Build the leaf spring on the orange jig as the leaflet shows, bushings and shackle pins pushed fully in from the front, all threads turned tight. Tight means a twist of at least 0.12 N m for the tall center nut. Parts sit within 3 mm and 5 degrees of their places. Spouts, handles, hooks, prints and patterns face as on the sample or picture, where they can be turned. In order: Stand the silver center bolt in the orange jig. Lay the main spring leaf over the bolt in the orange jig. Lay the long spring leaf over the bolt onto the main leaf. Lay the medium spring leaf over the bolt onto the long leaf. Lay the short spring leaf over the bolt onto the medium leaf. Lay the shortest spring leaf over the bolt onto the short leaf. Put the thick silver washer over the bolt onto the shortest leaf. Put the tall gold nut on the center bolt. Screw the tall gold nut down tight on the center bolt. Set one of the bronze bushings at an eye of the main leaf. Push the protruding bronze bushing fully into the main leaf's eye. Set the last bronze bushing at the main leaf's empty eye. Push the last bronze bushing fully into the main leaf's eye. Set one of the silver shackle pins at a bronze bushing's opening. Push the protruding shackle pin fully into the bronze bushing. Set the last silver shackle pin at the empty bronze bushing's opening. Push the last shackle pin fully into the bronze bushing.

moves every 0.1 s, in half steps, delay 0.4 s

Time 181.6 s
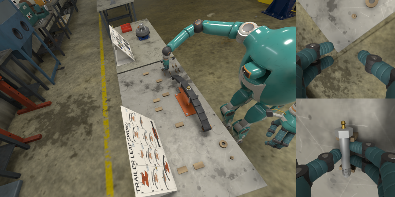C551 R507707512491594533525534410008t500487645i512512647m488512646e577625522 L603651306476595481543528586035t500527646i512475647m488475647e684601284

R499498498
R499490498
R502480499
R504470498
R508462494
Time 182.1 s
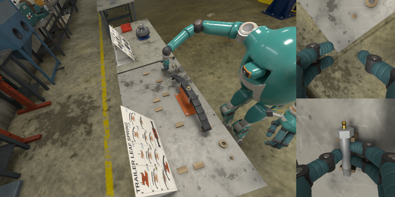C551 R507707512491594533525534410007t500488644i512512646m488512646e577625522 L603651307475595481543528586035t500527646i512475647m488475647e684601284

R526458476495500498500
R545456457489500497500
R562458441487500496500
R570466430485502497500
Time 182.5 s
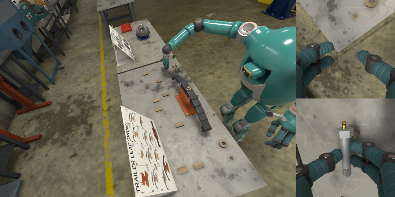C551 R507702511491594533525534410007t500488644i512512646m488512646e577624522 L603651307475595481543528586035t500527646i512475647m488475647e684601284

R573472422485502497500
R571476419484500495500e514476511
R569480415484500495500
R568482413487500496500
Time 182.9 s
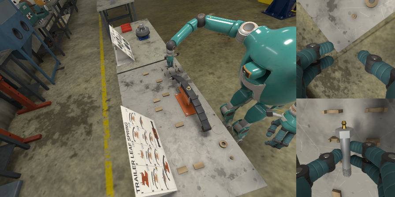C551 R518693501492596526526527407007t500488644i512512646m488512646e582618527 L603651307475595481543528586035t500527646i512475647m488475647e684601284

R565486413487500496500
R562488410487500496500
R560492406486500494500
R556494404486500494500
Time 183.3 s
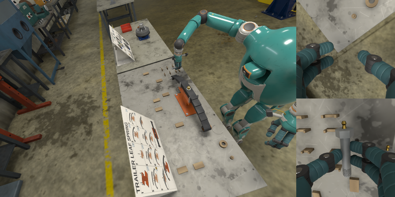C551 R534688484495599515526516405007t500488644i512512646m488512646e585614530 L603651306476595481543528586035t500527646i512475647m488475647e684601284

R554498403485500497500e473504469
R550500400485500497500e468502460
R547502399487500496500
R545502398487500497500
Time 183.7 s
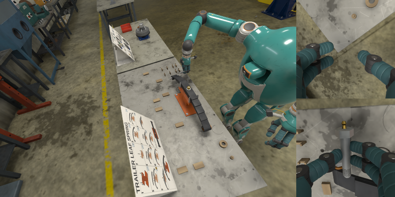C551 R548686465498600506527506404007t500488644i512512646m488512646e583614528 L603651307476595481543528586035t500527646i512475647m488475647e684601284

R542506398487500497500t500529483i500474486m500474487
R539506397487500496500
R536508396487500496500
R532510400487500497500e468516429
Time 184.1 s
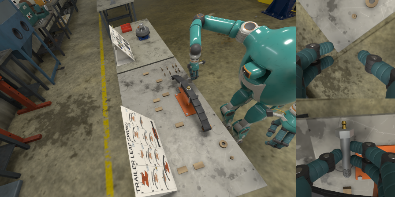C551 R559686443501600496527496404007t500488644i512512646m488512646e576615519 L603651306475595481543528586035t500527646i512475647m488475647e684601284

R524508420490500498500e477508442
R518506443492500497500e489464452
R515504454492498497500e499404445
R509502457493500499500e508376433
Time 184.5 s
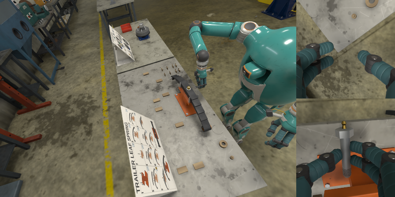C551 R567687421503599487527487405007t500488644i512512646m488512646e568620505 L603651307476595481543528586035t500527646i512475647m488475647e684601284

R508504455493500499500e514396426
R514504432490500498500e516418404
R522512408487500497500e517440384
R522514394487500497500e517464381
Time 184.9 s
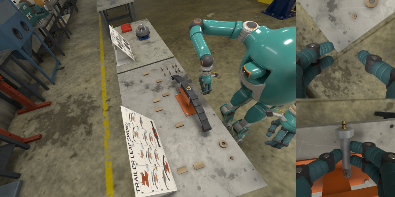C551 R572689409505598482527481406007t500488644i512512646m488512646e565611492 L603651307476595481543528586035t500527646i512475647m488475647e684601284

R523512392486500498500e515490398
R522514394485500497500e515504407
R522516394484500495500e520510407
R518518394482500496500e522514412
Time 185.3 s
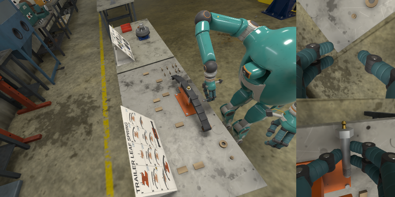C551 R576692393507597475526474407007t500488644i512512646m488512646e568593472 L603651307476595481543528586035t500527646i512475647m488475647e683601284

R515514398480500497500e522520421
R508514415483500498500e518522439
R498508436487500497500e509524461
R488504463492500497500e495528487
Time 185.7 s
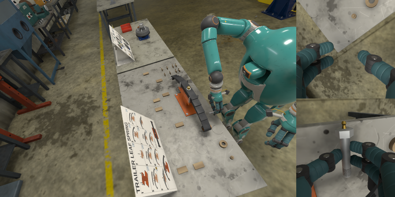C551 R581695370510593465525464410007t500488644i512512646m488512646e572592450 L603651307476595481543528586035t500527646i512475647m488475647e684601284

R482502482e490522503
R485500497e492512506
hold
hold
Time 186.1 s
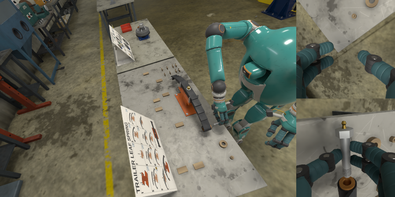C551 R582698353512589456523454414007t500488644i512512646m488512646e576597437 L603651306476595481543528586035t500527646i512475647m488475647e684601284

hold
hold
R498502501
R496504502
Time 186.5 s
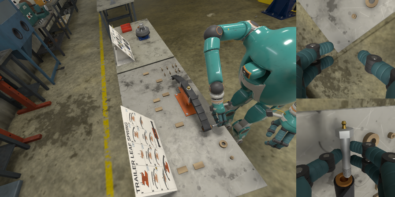C551 R579698351512588455523453415007t500488644i512512646m488512646e574600437 L603651307475595481543528586035t500527646i512475647m488475647e684601284

R493506504
R490506503
R491504500
R491502500
R490500498
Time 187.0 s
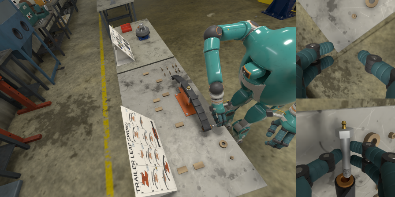C551 R579698352512588455523453415007t500488644i512512646m488512646e574601438 L603651306475595481543528586035t500527646i512475647m488475647e684601284

R488500499t500528484m500474486
R487500497
R487500497
R489500497
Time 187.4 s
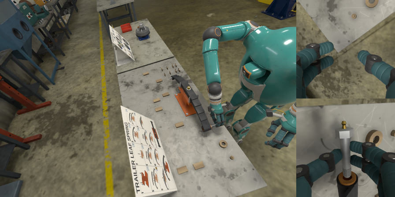C551 R577699352512588455523453415007t500488644i512512646m488512646e573602438 L603651306475595481543528586035t500527646i512475647m488475647e684601284

R489500497
R487500497
R488498499
R484498499500500500500
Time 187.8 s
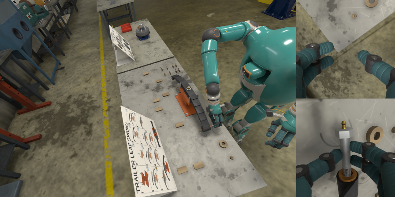C551 R575699351513588455523453415007t500488644i512512646m488512646e572604439 L603651306475595481543528586035t500527646i512475647m488475647e684601284

R480498497
R479500498
R481500498
R483498498
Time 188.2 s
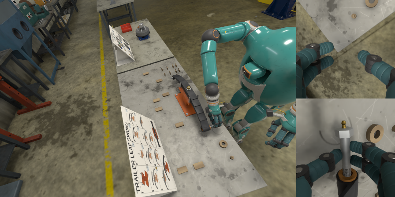C551 R574699350513588455524453415007t500488644i512512646m488512646e572606439 L603651307475595481543528586035t500527646i512475647m488475647e684601284

R483498498
hold
hold
hold
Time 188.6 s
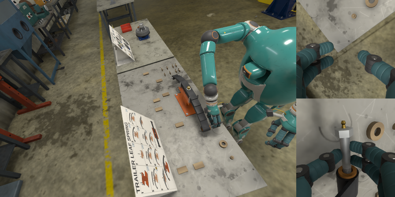C551 R572699350514588455524453415007t500488644i512512646m488512646e571607439 L603651307475595481543528586035t500527646i512475647m488475647e684601284

R496500500t500515493i500486494m500486494
R503500501500500500500t500501500i500499500m500499500
R504500503t500499500i500501500m500501500
R504500503
R505494504t500499499i500501499m500501499
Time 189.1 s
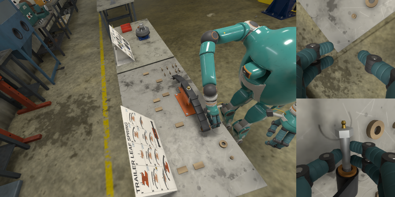C551 R571699350514588455524453415007t500488644i512512646m488512646e571608439 L603651307475595481543528586035t500527646i512475647m488475647e684601284

R504488507501498502500t500498499i500502499m500502499
R504486507502494504500t500487500i500512500m500512500
R505488506504488507500t500479501i500520501m500520501
R508490503508480512500t500474501i500526500m500525500
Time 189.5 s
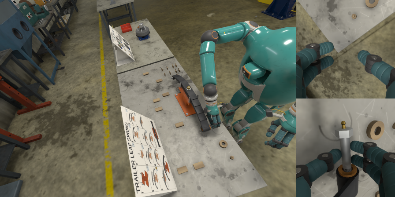C551 R572699350514588455524453415012t500486645i512514647m488515647e571607439 L603651306476595481543528586035t500527646i512475647m488475647e684601284

R509494500510474515500t500479501i500522500m500522500
R510496497511470517500t500487500m500514500
R510496497509470518500
R511496499511470517500
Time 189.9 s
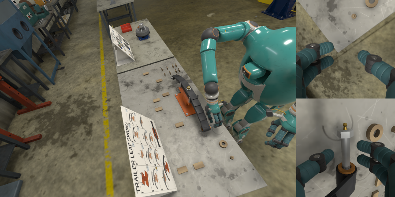C551 R573697352513590458531456416040t500470645i512528647m488528647e572604440 L603651307476595481543528586035t500527646i512475647m488475647e684601284

R511498499512470519500t500499500
R512496496512468519500
R512496496511468517500
R512498496511470517500
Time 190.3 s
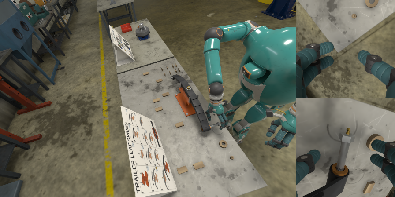C551 R575696352509594467554467422074t500454645i512545647m488545647e574602436 L603651306476595481543528586035t500527646i512475647m488475647e684601284

R510498497510470520500
R510498497510468520500
R511498499512468519500
R510498497511470517500
